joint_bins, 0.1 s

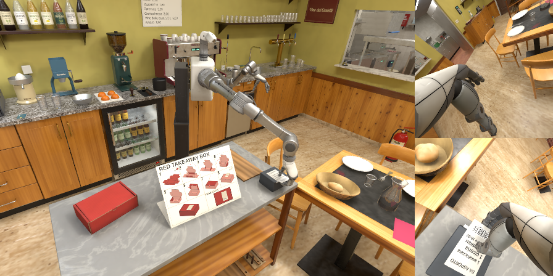R joints 47 81 -80 51 109 -56 37, 477 -789 887, -25 44 -86, 44 -75 -50, 29, tips 15 27 134, 25 73 135, 6 71 135, -11 71 131. L joints 36 37 -23 133 38 -106 43, 578 193 1082, 0 0 -100, -97 23 0, 104, tips 9 10 133, 25 -112 135, 6 -113 136, -12 -113 131. Torso joints 796. Base. Camera -41 -1817 1723, 7 87 -49, 100 -6 3

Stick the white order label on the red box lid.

128 127 129 126 128 127 127 54 129 128 128 128 127 128 128 127 128 128 127 128 128 128 128 128 128 128 128 254 128 128 128 128 128 128 128 128 128 128 128 128 128 128 128 128
